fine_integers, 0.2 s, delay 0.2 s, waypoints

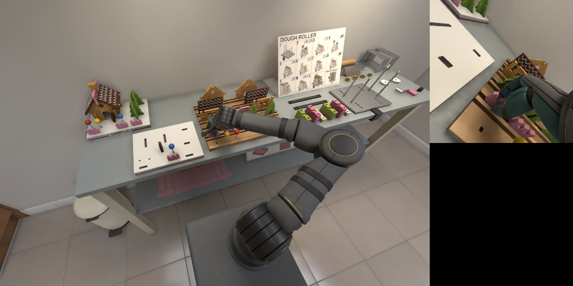R 494 -15 897, 0 0 -100, 100 -1 0, 8, tips 13 29 104, 18 50 105, 4 49 105. Base. Head -18 52. Camera 11 135 1472, 59 -19 -79, -31 -95 0
49398,-1483,89733,22262,22110,2,835,1299,2854,10425,1760,4963,10531,369,4934,10510,0,0,0,-3136,9068

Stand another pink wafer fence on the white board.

49323,-1548,89593,22304,22121,-167,0,1236,3199,10361,1760,4466,10531,366,4625,10502,54,60,-9,-3114,9023
